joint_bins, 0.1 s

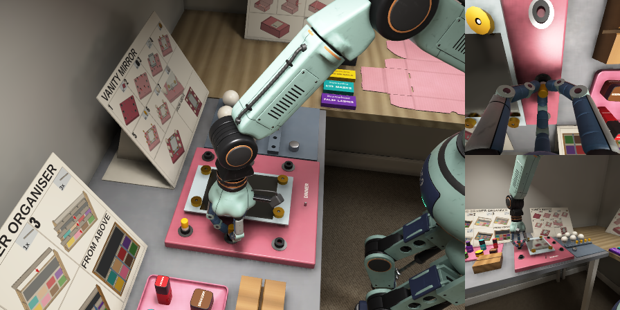R joints -23 45 86 -5 41 -31, 506 227 55, 1 0 -100, 53 85 0, 10, tips 0 -13 146, 12 7 146, -11 6 146. Torso joints 277. Base. Camera 407 822 841, 12 -72 -68, -99 -17 1

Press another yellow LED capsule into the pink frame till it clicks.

128 129 128 128 127 128 0 128 128 128 128 128 128 128 128 128 128 128 128 128
